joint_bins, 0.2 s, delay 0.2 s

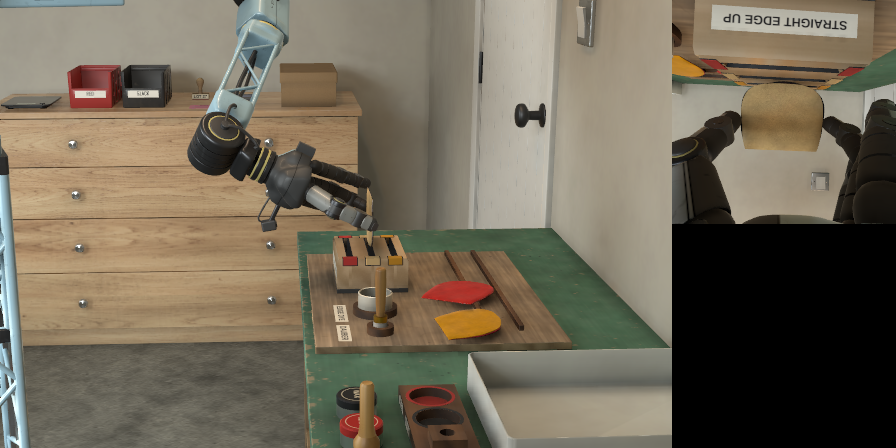R joints -22 104 -34 127 20 -90 -34, 539 -255 134, 84 -31 -44, 34 94 0, 105, tips 0 -67 175, 30 111 168, 0 61 178, -30 111 168. Torso joints 830. Camera -202 -1860 569, 38 89 -25, 92 -40 0

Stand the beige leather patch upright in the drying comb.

129 132 130 122 130 130 126 151 128 128 128 128 128 128 128 128 128 128 128 128 128
